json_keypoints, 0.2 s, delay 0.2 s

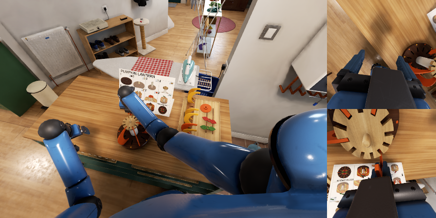R 662 28 1031, 24 5 -97, 28 95 12, 10. L 537 313 1089, 37 8 -93, 21 -98 0, 94. Base. Camera 101 -22 1740, 57 -18 -80, -30 -95 0
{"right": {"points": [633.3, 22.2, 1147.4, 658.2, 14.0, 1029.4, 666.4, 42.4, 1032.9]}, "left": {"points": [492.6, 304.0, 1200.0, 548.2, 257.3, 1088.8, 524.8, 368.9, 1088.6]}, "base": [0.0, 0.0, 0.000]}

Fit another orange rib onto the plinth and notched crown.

{"right": {"points": [640.8, 48.7, 1129.9, 672.4, 42.5, 1013.9, 669.8, 62.3, 1013.9]}, "left": {"points": [492.5, 303.9, 1200.1, 548.1, 257.2, 1088.8, 524.8, 368.8, 1088.7]}, "base": [-0.1, 0.0, 0.000]}
